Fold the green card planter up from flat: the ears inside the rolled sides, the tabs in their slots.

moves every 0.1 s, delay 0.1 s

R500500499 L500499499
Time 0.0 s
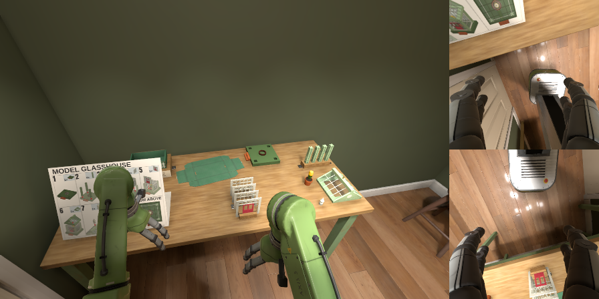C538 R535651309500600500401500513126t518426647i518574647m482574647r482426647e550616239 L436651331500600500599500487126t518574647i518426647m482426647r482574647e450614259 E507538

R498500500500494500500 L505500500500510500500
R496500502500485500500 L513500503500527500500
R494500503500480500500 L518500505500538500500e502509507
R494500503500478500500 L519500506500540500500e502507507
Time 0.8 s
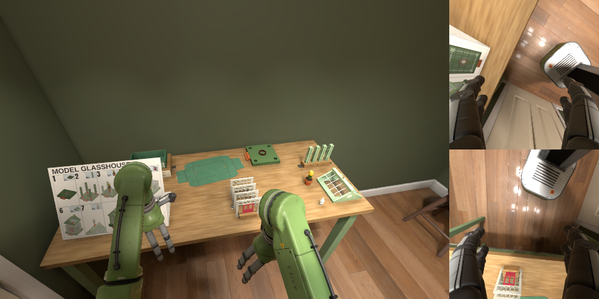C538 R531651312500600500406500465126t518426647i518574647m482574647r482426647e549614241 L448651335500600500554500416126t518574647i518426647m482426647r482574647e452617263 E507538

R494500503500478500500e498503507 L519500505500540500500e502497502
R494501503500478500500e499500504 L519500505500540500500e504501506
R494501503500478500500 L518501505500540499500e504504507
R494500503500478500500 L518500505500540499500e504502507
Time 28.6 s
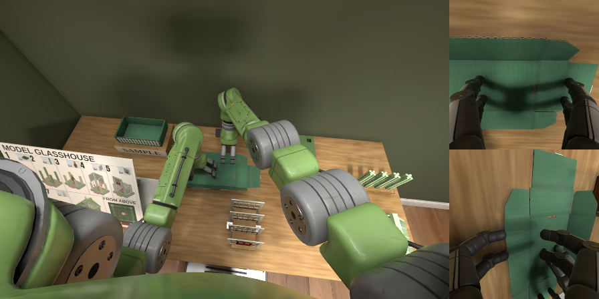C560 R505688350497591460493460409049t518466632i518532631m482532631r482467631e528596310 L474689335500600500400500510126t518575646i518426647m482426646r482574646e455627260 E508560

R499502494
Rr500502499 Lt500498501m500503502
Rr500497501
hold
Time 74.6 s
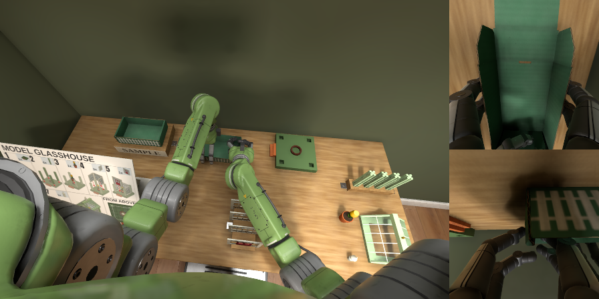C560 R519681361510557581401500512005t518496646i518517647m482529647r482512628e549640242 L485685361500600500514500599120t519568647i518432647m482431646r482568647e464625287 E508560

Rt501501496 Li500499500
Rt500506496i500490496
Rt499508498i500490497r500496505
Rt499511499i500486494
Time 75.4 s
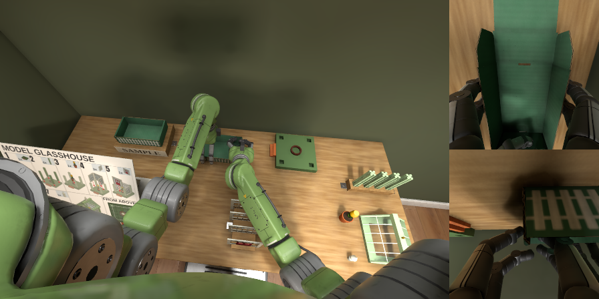C560 R519681361510557581401500512003t518494646i518512646m482529647r482508633e549640242 L485685361500600500514500599122t519569646i518431647m482431646r482569646e464625287 E508560

hold
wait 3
R500503499
R500506499
R500507499
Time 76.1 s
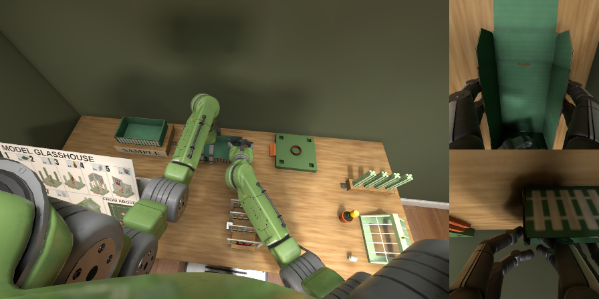C560 R519681361510557581401500512002t518494646i518512646m482529647r482508633e549640242 L485685361500600500514500599122t519569646i518431647m482431646r482569646e464625287 E508560

R500508499
R500510498
R500511498
R501509498
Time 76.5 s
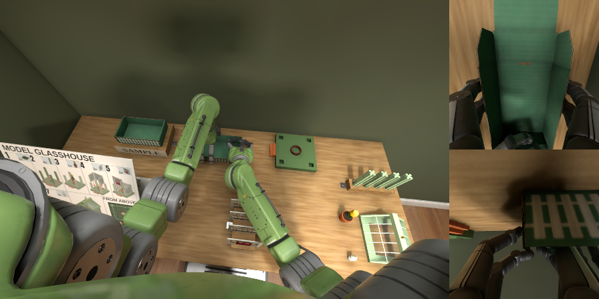C560 R519682362510557582401500512001t518493646i518510645m482529647r482508633e548641243 L485685361500600500514500599122t519569646i518431647m482431646r482569646e464625287 E508560

hold
Rr500500501
hold
Rt500493500i500504500r500500502
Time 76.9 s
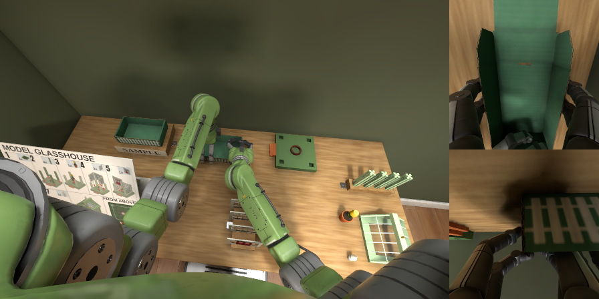C560 R519683362510556582401500512001t518493646i518510644m482529647r482508632e548641243 L485685361500600500514500599122t519569646i518431647m482431646r482569646e464625288 E508560

Rt500489500i500507500
Rt500488499i500507499r500499502
Rt500496500i500507499r500497503
Rt500503501i500503500r500496504
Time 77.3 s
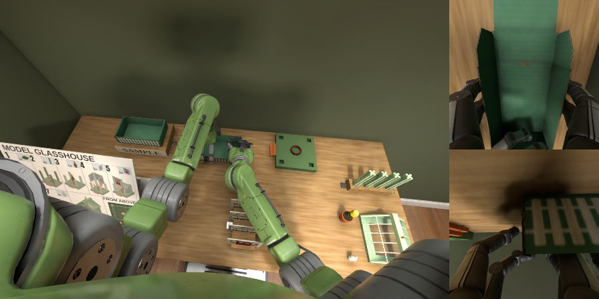C560 R519683362510556582401500512017t518483646i518515644m482529647r482510632e548641243 L485685361500600500514500599122t519569646i518431647m482431646r482569646e464625287 E508560

Rt500506501i500497501r500494504
Ri500495501r500493505
Ri500493500r500492505
Ri500491499r500492505
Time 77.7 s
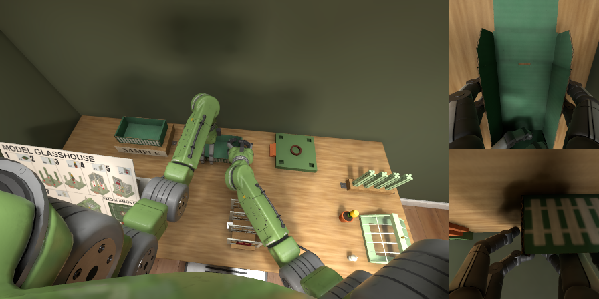C560 R519683362510556582401500512014t518487647i518516645m482529647r482509633e548641243 L486685361500600500514500599122t519569646i518431647m482431646r482569646e464625287 E508560

Ri500490499
Ri500491498
Ri500495498r500494505
Ri500499498r500496505
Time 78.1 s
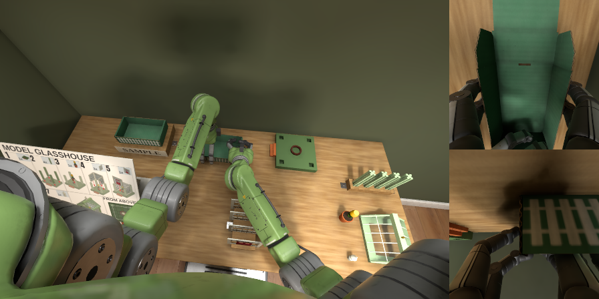C560 R519683362510556582401500512006t518487647i518509645m482529647r482507633e549641243 L486685361500600500514500599122t519569646i518431647m482431646r482569646e464625287 E508560

Ri500502500r500498502 Lt500497500i500503500m500503500r500497500
Ri500503500r500498501 Lt500494500i500505500m500505500r500495500
Li500505500m500505500r500495500
Ri500502500 Li500505500m500505500r500495500
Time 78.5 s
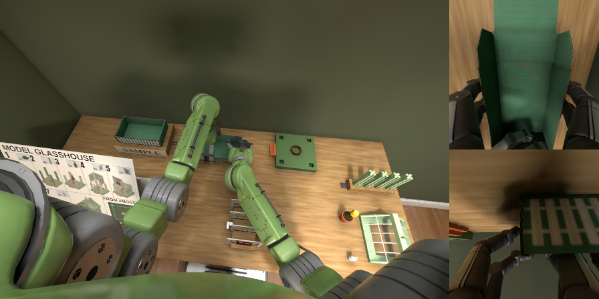C560 R519683362510556582401500512008t518487647i518511645m482529647r482508632e548641243 L486685361500600500514500599116t519566647i518434647m482434647r482566647e464625287 E508560

Ri500502500 Lt500501501i500503501m500503501r500497501
Ri500502500r500497503 Lt500497502i500508502m500508502r500492502
Rr500498502 Lt500492502i500513502m500513502r500488502
Ri500499500 Lt500491502i500513502m500513502r500488502
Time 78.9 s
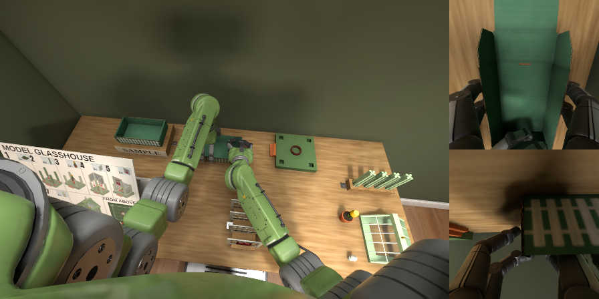C560 R519683362510556582401500512011t518487647i518514645m482529647r482509632e548641243 L486685361500600500514500599111t519564647i518438647m482438647r482561647e464625287 E508560

Lt500492500i500514501m500514501r500486501
R501506497
R501507497
R501508497r500499501 Lt500497501i500508501m500509501r500491501
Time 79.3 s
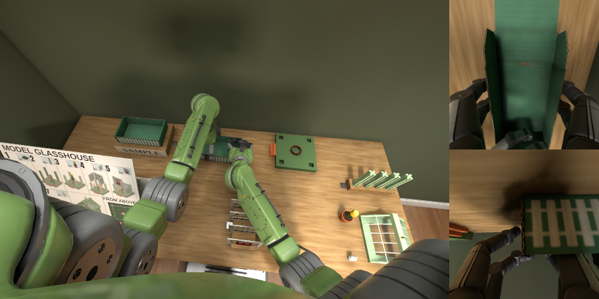C560 R519683362510556582401500512010t518487647i518513645m482529647r482509631e548641243 L485685361500600500514500599099t519558648i518444648m482443648r482558648e464625287 E508560

Lt500499500i500505500m500505500r500494500
R501508497 Lt500501500i500502500m500502500r500497500
Lt500501500i500501500m500501500r500498500
R501508497i500499499 Lt500502500i500499500m500499500r500499500
Ri500498499r500499501 Li500499500r500500501
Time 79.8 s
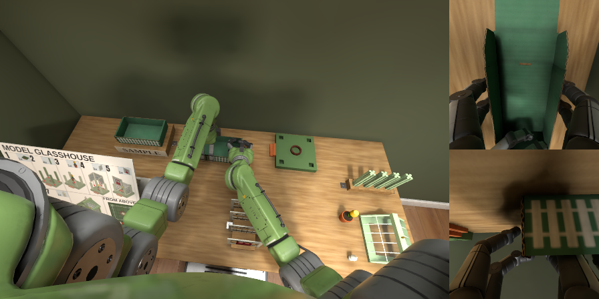C560 R519683362510556582401500512010t518487647i518513645m482529647r482509631e548641243 L485685361500600500514500599102t519560648i518442647m482442647r482559647e464625287 E508560

Lt500502499i500498500m500498500r500501500
R501505497i500498499 Lt500500499i500498499m500498499r500501499
R501501497 Lt500499499i500498499m500498499r500501499
R501498497
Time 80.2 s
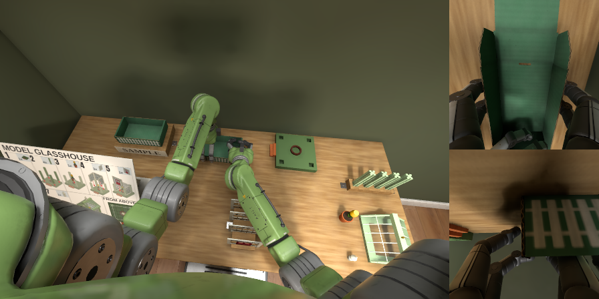C560 R519683362510557582401500512010t518487647i518513644m482529647r482509630e548641243 L485685361500600500514500599107t519562647i518439647m482439647r482560647e464625287 E508560

R501496498
R500496498 Lt500499500m500501500
Ri500498500 Li500501500
Lm500502500
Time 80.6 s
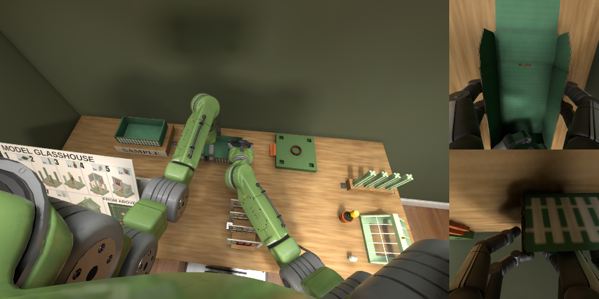C560 R519682361510557581401500512010t518487647i518513644m482529647r482508631e548640242 L485685361500600500514500599107t519561646i518438646m482438646r482561646e464625287 E508560

hold
Rt501506499i500495501 Li500501500
Ri500486493 Lt500499501m500502501
Li500501500
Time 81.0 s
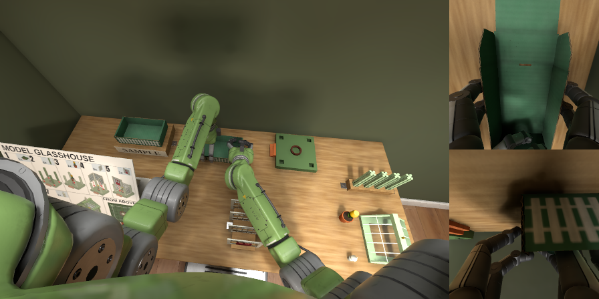C560 R519682361510557581401500512005t518490646i518511645m482529647r482508631e549640242 L485685361500600500514500599107t519561646i518439646m482439646r482561646e464625287 E508560

Rt500507499 Lt500498501
Rt500510498 L500500499
Rt499513496i500490495 Li500502501m500503501
Rt499514494
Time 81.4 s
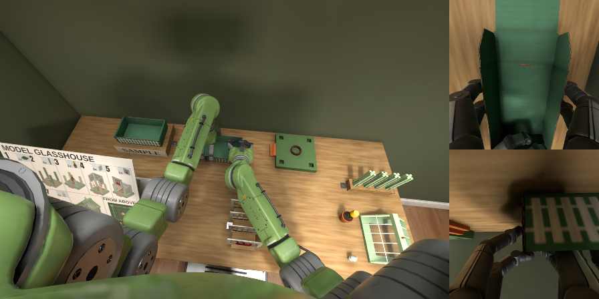C560 R519682361510557581401500512002t519492647i518510644m482529647r482508631e548640242 L485685361500600500514500599106t519561647i518439646m482438646r482561646e464625287 E508560

Rt499514492
R500499499t500514491 Lm500504501
Lt500498500
hold
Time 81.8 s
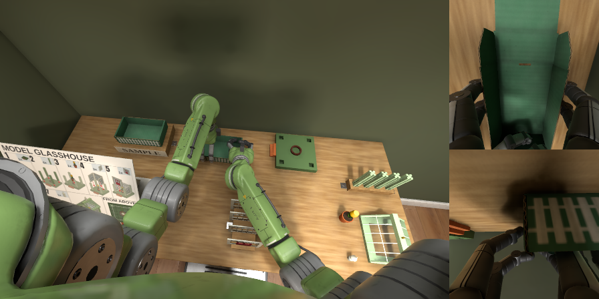C560 R519682361510557581401501512001t518494646i518511644m482529647r482509631e549640242 L485685361500600500514500599106t519561647i518439647m482439647r482561646e464625287 E508560

Li500502500m500504500
hold
Li500502500
R500502499
R500504499
R500505499 Lt499498500
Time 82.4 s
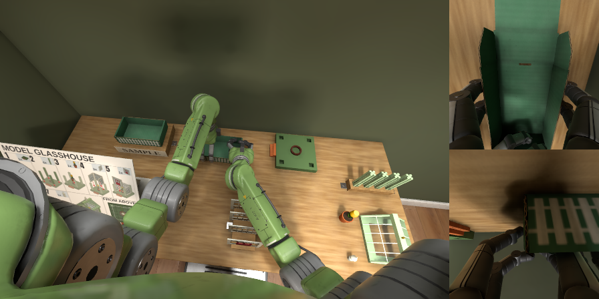C560 R519683361510557581401501512001t518494646i518511644m482529647r482509631e549641242 L485685361500600500514500599105t519560647i518440646m482439646r482561646e464625287 E508560

R500506499t500499500 Lm500503501
R500507498
R500508498t501500500
R501508499t501503500i500489495
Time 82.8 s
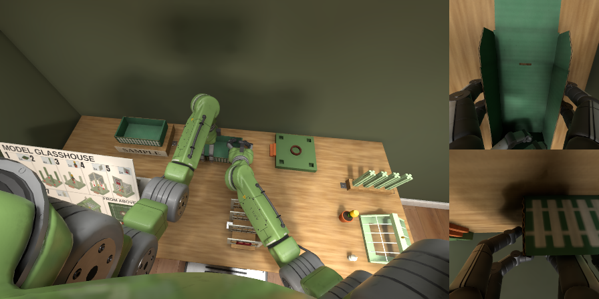C560 R519683362510556582401500512003t518491646i518510643m482529647r482508631e549641243 L486685361500600500514500599105t518560646i518440646m482440647r482561646e464625287 E508560

Rt501506499 Lt500498500
R502507498t501509498
Lt501499500
Rt500493500i500506500r500499500
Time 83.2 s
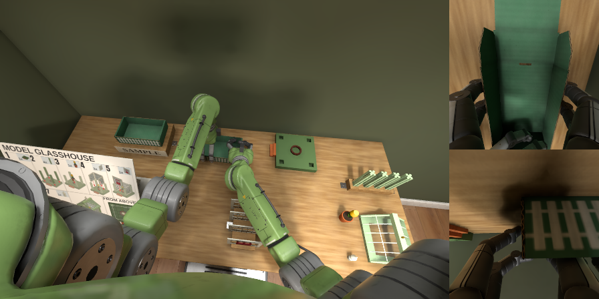C560 R519684362510556582401500512002t519492647i518509643m482529647r482509630e548641243 L486686361500600500514500599105t518560646i518440646m482440647r482561646e464625287 E508560

Rt500488499i500507499r500499500 Li500501501
Rt499490498
Rt500496500i500504500r500499502 Lm500502500
Rt500503501i500500501r500499502
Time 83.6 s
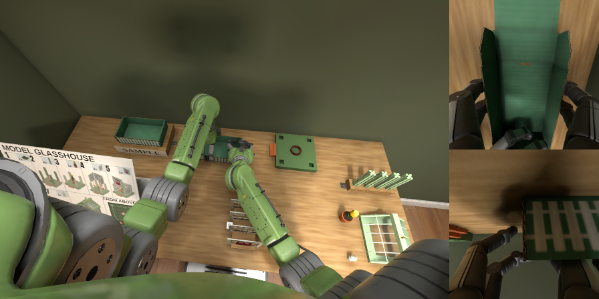C560 R519684362510557582401500512018t519482646i518516642m482529647r482509628e548641243 L485686361500600500514500599105t519560646i518440647m482440647r482561646e464625287 E508560

Rt500504501i500498501 Lt500499501i500501500
Rt500504500
Rt500502500
Lm500501500
hold
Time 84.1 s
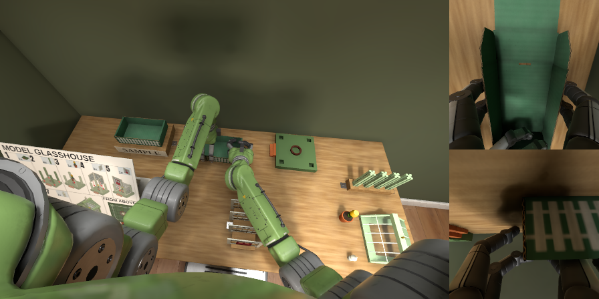C560 R519684362510557582401500512012t519486647i518514643m482529647r482509629e548641243 L485685361500600500514500599105t519560647i518440647m482440647r482561646e464625287 E508560

hold
R501501497
R501495497 Li500500499
R500490498
R500487499 Lt499500499
R500491499i500499502
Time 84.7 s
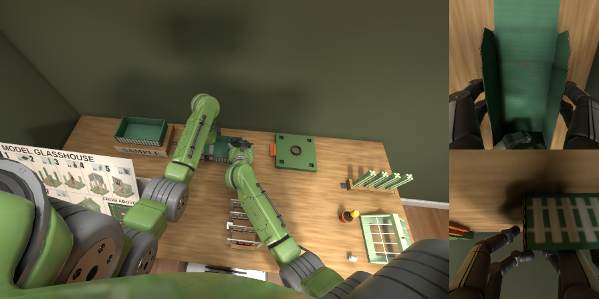C560 R519682361510557581401500512012t519486647i518514643m482529647r482508630e549640242 L486685361500600500514500599105t519560647i518440646m482440646r482561646e464625287 E508560

Rt500501500
Ri500499502
hold
Ri500499501 Lt500500501
Lm500500501
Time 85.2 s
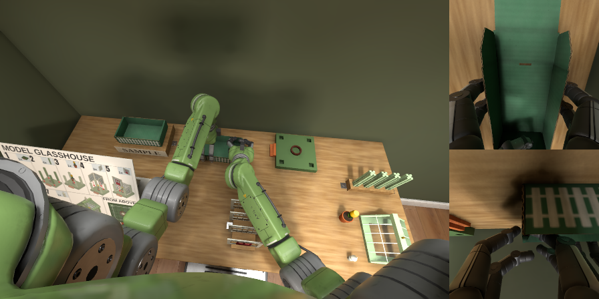C560 R519680361510557581401500512010t519487647i518514646m482529647r482508630e549640242 L485685361500600500514500599105t518561646i518440646m482440646r482561646e464625287 E508560

R501499498496500501500t500491500i500508501m500492500r500472516 Lt501495500i500505500m500505500r500495500
R501498497489500501500t500486500i500514501m500498500r500466516 Lt501495500i500507501m500507501r500494501
R500498496484501501500t500482499i500518500m500505500r500465512 Lt500492501i500513502m500512501r500489502
R499498496482501502500t500483500i500519500m500513500r500474504 Lt500490502i500516502m500516502r500485502
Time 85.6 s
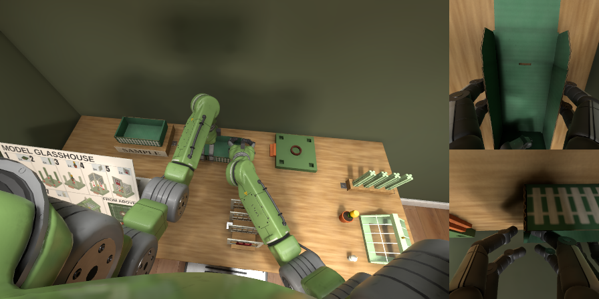C560 R519680361510563577401500512025t519479647i518520647m482525647r482488643e548640243 L485685361500600500514500599102t519559646i518442646m482441647r482559646e464625287 E508560

R500499496481501502500t500483500i500519500m500516500r500478501 Lt500490501m500514501
R500499495481501501500t500483500i500518500m500518500r500480500 Lr500486501
R502499492481501501500t500483499i500518499m500518499r500481499 L503499496
R507498486482502502500t500482499i500518499m500518499r500482499 L508499490
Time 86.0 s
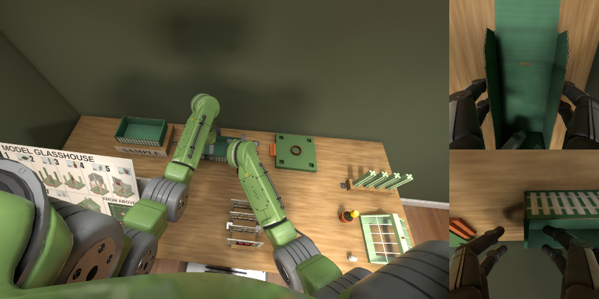C560 R519680358509582557401502513070t519457647i518542647m482542647r482458647e544637252 L486685361500600500514500599098t518558647i518444647m482444647r482558647e464625287 E508560

R513498480482502502500t500482500i500518500m500518500r500482500 L513499483e502506489
R516499475481502502500t500483500i500518500m500518500r500482500 L516499479500501500500e502509486
R519500472481502501500t500489501i500515500m500515500r500485500e501497506 L518500476e502506485
R521500471481502501500 L520500475500501500500
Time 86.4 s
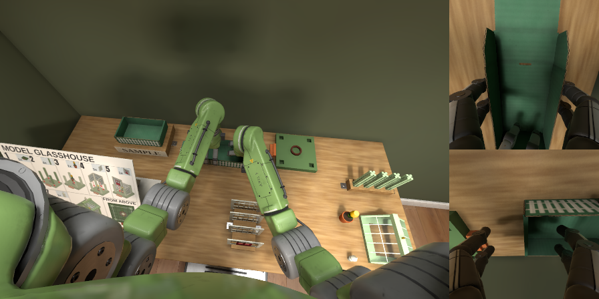C560 R524680350507594532401502515117t519433647i518566647m482566647r482434647e544634257 L490685355500600500514500599098t518558647i518444647m482443647r482558647e464628282 E508560

R523499472481503502500t500495500i500503500m500503500r500497500 L521500474500501500500
R526500473481502502500t500497499 L521500474
R525500474486501502500t500499499 L520500475499501500500
R522500476493501501500 L518500476
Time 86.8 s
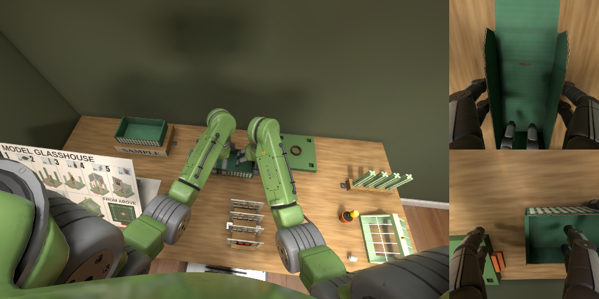C560 R533680337504600506401503517126t519425647i518574647m482574647r482426647e546633260 L499685344500600501515499599098t518558647i518444647m482443647r482558647e465629275 E508560

R518503477e506497482 L516500478500501499500e500502494
R515506480499501499500 L514499482500501499500
R510512486500501499500 L510499487
R504517494 L504500494
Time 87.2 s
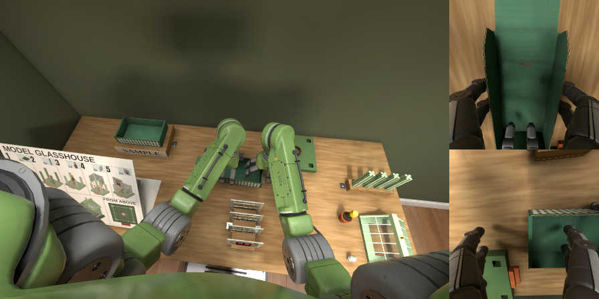C560 R541682328503600499402503518126t519426646i518574647m482574647r482426647e549633253 L506686335500600500517500599098t518558647i518444647m482443647r482558647e465630270 E508560

R501518499
R500516500
R499513499
R500510498
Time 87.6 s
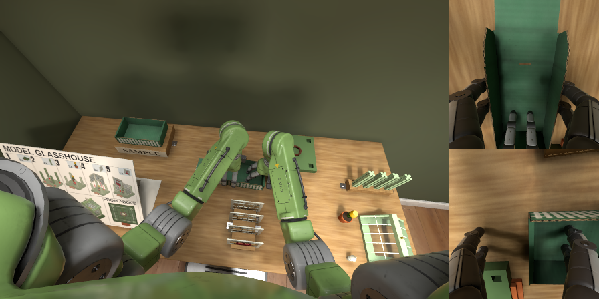C560 R542689327503600499402503518126t519426646i518575647m482575647r482426647e549635251 L507686334500600500517500599098t518558647i518444647m482443647r482557647e465630270 E508560

R500511498i500499500
L500499500500501500500
hold
Ri500498501m500498501r500501500
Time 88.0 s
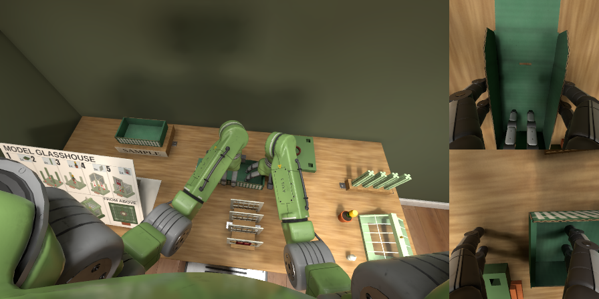C560 R542690327500600501402500518126t519426646i518575646m482575646r482425647e549635251 L507686334500600500517500599098t519558647i518444647m482444647r482558647e465630271 E508560

Rt499501500i500497501
Lt499492501i501511501m501511501r501487501
Rt499501501m500498501 Lt499497502i501504502m501504502r501495502
Ri500497502 Lt500505502i500496502m500496502r500506502
Rr500502501 Lt500514500i500490501m500490501r500513500
Ri500496502m500497501 Lt500513499i500485499m500485499r500510500
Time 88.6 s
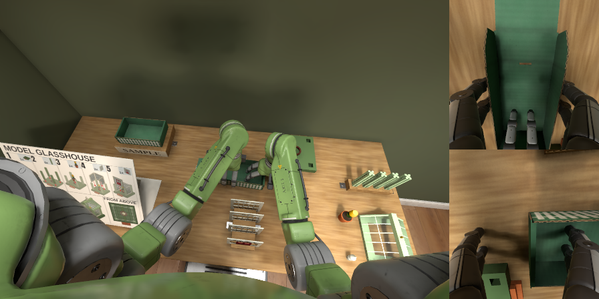C560 R542690328500600501402500518126t518426647i518575646m482575646r482425646e550635251 L507686334500600500517500598105t518562648i518441648m482441649r482562648e465630271 E508560

L500501500i500487498m500487498r500510498
Lt500503499r500505499
Ri500496502 Lt500502499
hold
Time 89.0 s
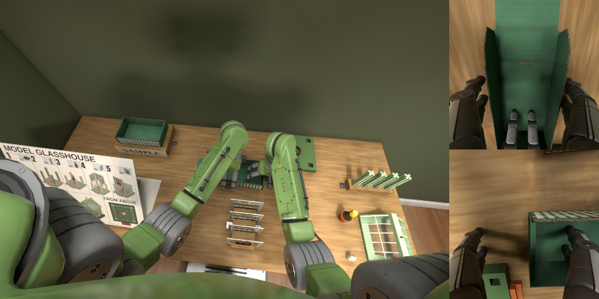C560 R542690328500600501402500518126t518425647i518575646m482574646r482425646e550635251 L508686334500600500518500598126t518573647i518427647m482426647r482573647e465630271 E508560

Rt500502500r500502501 L490499502
L475497505500499500500
Ri500495502 L466496506
Rm500497502 L464495506
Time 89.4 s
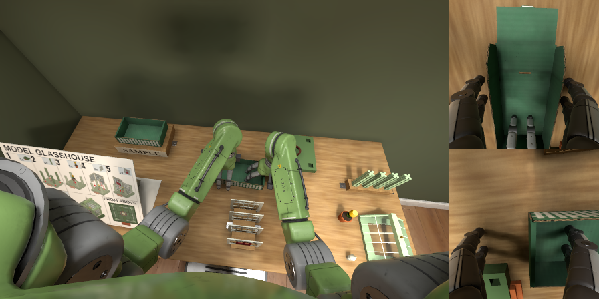C560 R542690328500600501402499518126t518426646i518575646m482575646r482426647e549635251 L501685335500600500517500599126t518575646i518426647m482426647r482574647e463631270 E508560

Rt501501501 L468495506
Ri500495502m500497502 L472495507
Rm500497501 L479497510
Rr500502501 L490499516
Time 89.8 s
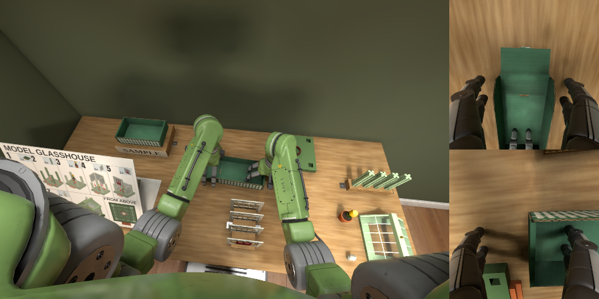C560 R542690328500600501402499518126t519426647i518575646m482574647r482426647e550635251 L488683338500600500517500599126t518575646i518426647m482426647r482574647e459631268 E508560

Ri500495502 L499500521
L505500523
Rt500501500r500502500 L510500517
L515500506
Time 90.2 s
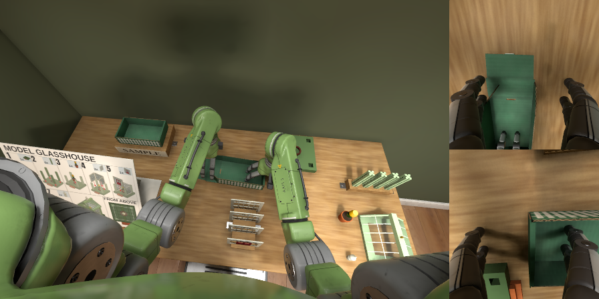C560 R542690328500600501402499518126t519426647i518574646m482574647r482426647e550635251 L488683347500600500517500599126t518575646i518426647m482424646r482574647e461630274 E508560

L519500499m500502501
L522500497m500502501
L521500496m500502500
Ri500494502 L517500497
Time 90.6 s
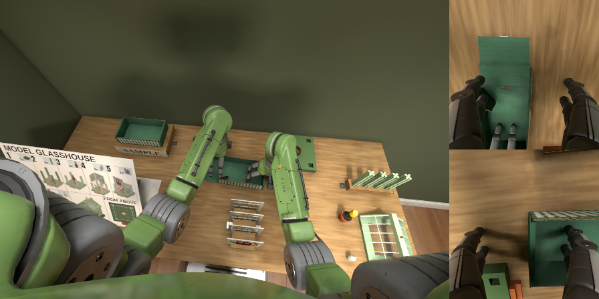C560 R542690328499600501402499518126t519426646i518574646m482574647r482427646e550635251 L496683346500600500517500599126t518575646i518426647m482427647r482574647e464629277 E508560

L510500498
Lm500498499
Rt499501500 L494500501
Rt499500501r500500501 L483500504m500498500
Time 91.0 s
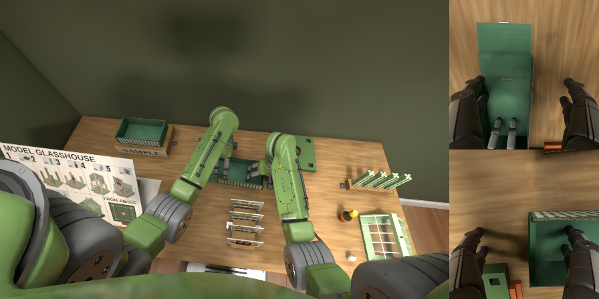C560 R542690328500600501402499518126t519426646i518574646m482574647r482427646e550635251 L500683345500600500517500599126t518575646i518426647m482428647r482574647e466628277 E508560

L474500502m500498500
L469500498m500498500
Rt500501500i500494503 L473501488
L482501476
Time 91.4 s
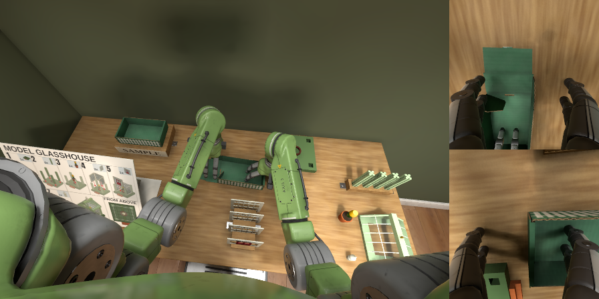C560 R542690327500600501402500518126t518426647i518574646m482574647r482426647e550635251 L489683345500600500517500599126t518575646i518426647m482425647r482574647e462629275 E508560

L490500470m500501500
Rr500500499 L494500469
L498500474
L501501479
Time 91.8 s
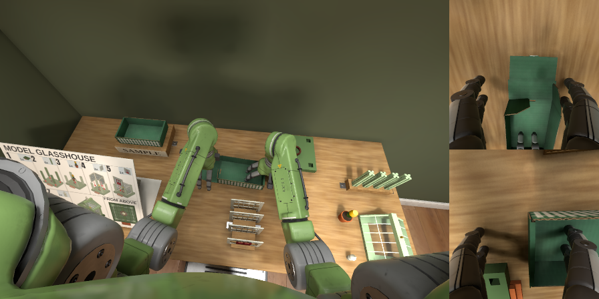C560 R542690328500600501402499518126t518426647i518574647m482574647r482427647e550635251 L485683333500600501517499599126t518575646i518426647m482426647r482575646e457631263 E508560

Ri500494502 L505501486
L512501492
L518501496
L522500497
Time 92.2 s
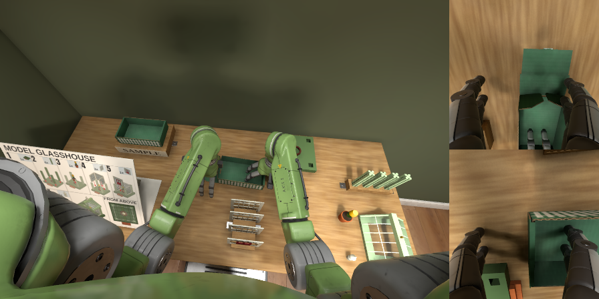C560 R542690328499600501402499518126t518426647i518574647m482574647r482426646e550635251 L488683327500600500517500599126t518575646i518426647m482426647r482575646e456631258 E508560

Rm500498501 L521500498r500498501
L517500498r500499500
Rr500500501 L511500499
Lr500501499
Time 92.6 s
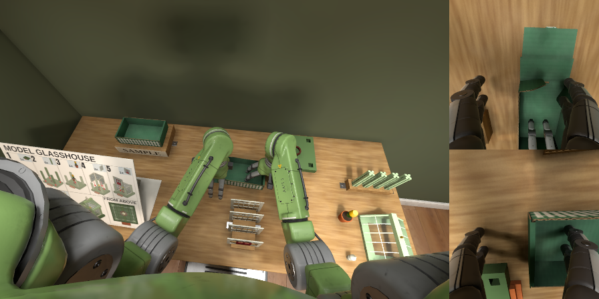C560 R542690328499600501402499518126t518426647i518574646m482574647r482426646e550635251 L496683326499600500517500599126t518575646i518426647m482426647r482572647e457630260 E508560

L494500502
Rt501501500 L482500504r500502499
L475499508
L473498513
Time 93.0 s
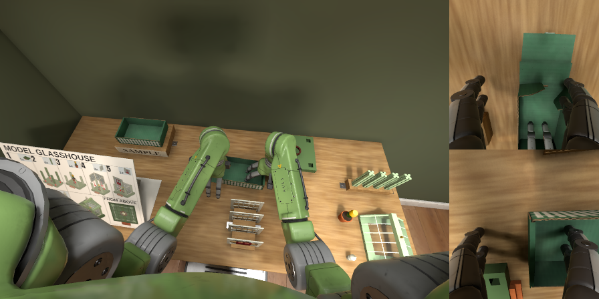C560 R542690328500600501402499518126t519426647i518574646m482574647r482426647e550635251 L492683327500600500517500599126t518575646i518426647m482426647r482573647e457631260 E508560

Rt500501500 L474493519r500501500
L477486524
Ri500493502 L485485521
Rr500501500 L493493510
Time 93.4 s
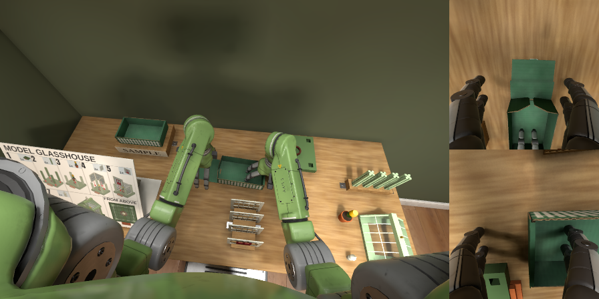C560 R542690328500600501402499518126t519426646i518574646m482574647r482426647e550635251 L482679335500600500517500599126t518575646i518426647m482426647r482574646e457630263 E508560

hold
Ri500493503 L500500500
Rm500498501r500501500
L498500502499494499500t500493500i500505500m500505500r500494500
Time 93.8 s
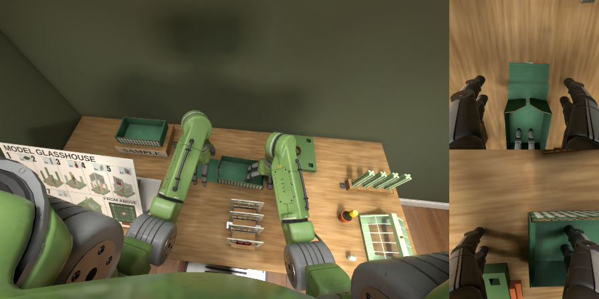C560 R542690328500600501402499518126t519426646i518574646m482574647r482426647e550635251 L481678337500600500517500599126t518575646i518426647m482426647r482574646e457629265 E508560

Rt499500501 L495499503498484498500t500488500i500511500m500511500r500489500
L493498504497477498500t500488500i500511500m500511500r500488500
L492497504496474498500t500491500i500511499m500511499r500489499
L492498504496474497500t500494500i500511499m500511499r500489499
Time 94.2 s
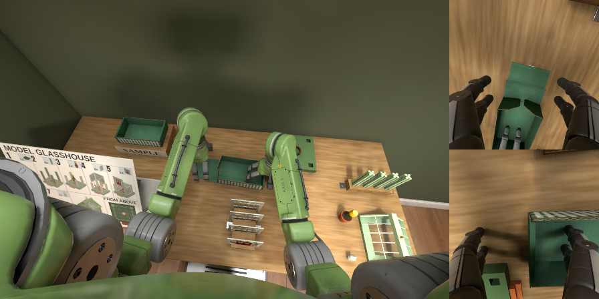C560 R542690328500600501402499518126t518426647i518574646m482574647r482426646e550635251 L479677338503600497492503600108t518562646i518438647m482438647r482562647e457627266 E508560

Ri500493503 L493499504496474497500t500495500i500511500m500511500r500488500
L493500503496474498500t500495500i500512500m500512500r500487500
L494501503497475498500t500494500i500513496m500513496r500487495
Rt500501500 L495504502497475497500t500492500i500512492m500512492r500488490
